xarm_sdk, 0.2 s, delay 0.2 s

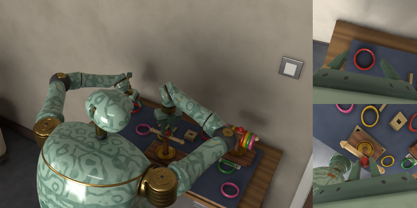R 456 -64 1025, 0 0 -100, 78 -63 0, 26. L 679 260 916, 49 -1 -87, 0 -100 1, 95. Base. Camera -607 -587 2085, 70 38 -61, 50 -86 3
right.set_servo_cartesian([456.2, -63.6, 1025.5, -180.0, -0.1, 51.1])
right.set_gripper_position(198)
left.set_servo_cartesian([678.7, 260.5, 915.8, 179.4, -29.6, 0.3])
left.set_gripper_position(736)
base.move(0.0, 0.0, 0.0)

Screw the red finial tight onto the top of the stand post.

right.set_servo_cartesian([456.0, -63.9, 1024.0, -180.0, -0.1, -1.3])
right.set_gripper_position(168)
left.set_servo_cartesian([678.8, 260.2, 915.7, 179.5, -29.6, 0.3])
base.move(0.1, 0.0, 0.0)
